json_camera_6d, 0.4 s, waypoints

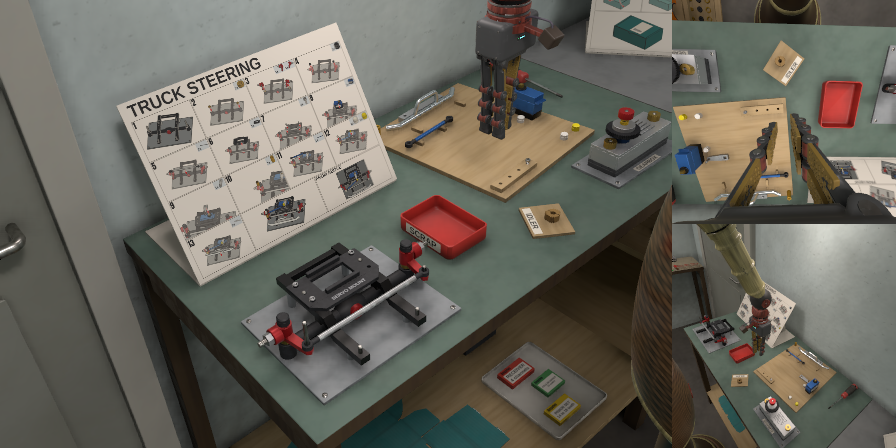R 268 -170 1161, 6 80 60, -74 44 -51, 21. Base. Camera 1621, -7 -79 -61
{"arm": {"position": [0.268, -0.170, 1.161], "rotation": [0.674, 0.411, -0.614, -0.736, 0.444, -0.511], "gripper": 0.021}, "base": [0.000, 0.000, 0.000]}

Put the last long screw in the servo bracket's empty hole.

{"arm": {"position": [0.336, -0.192, 1.214], "rotation": [0.702, 0.391, -0.594, -0.708, 0.467, -0.529], "gripper": 0.021}, "base": [0.000, 0.000, 0.000]}
